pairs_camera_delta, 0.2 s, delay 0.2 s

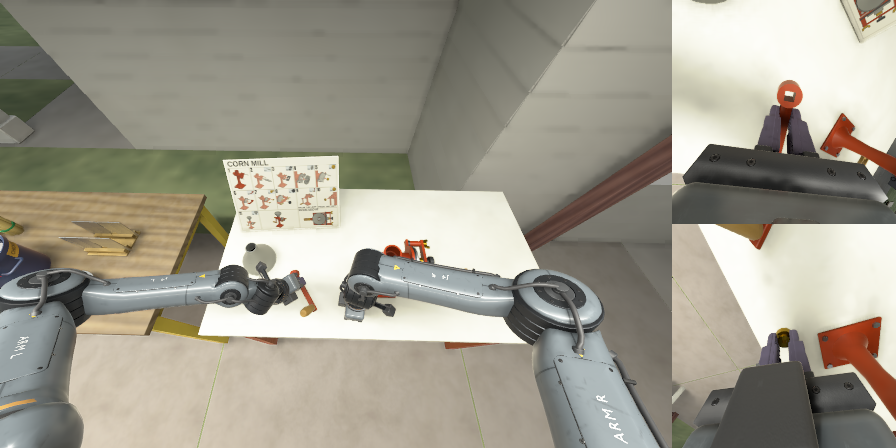R 50 264 699, -4 52 85, 15 -84 52, 17. L -125 201 759, 30 10 95, 81 -56 -19, 15. Base. Camera 831, 0 -53 -85

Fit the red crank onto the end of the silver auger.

R: position x=+0 y=+0 z=+0 grip=-16 | L: position x=+19 y=-11 z=-4 rotation rx=+11.1 ry=+9.1 rz=+8.0 grip=-15 | base forward=+0 left=+0 turn_left=+0.0
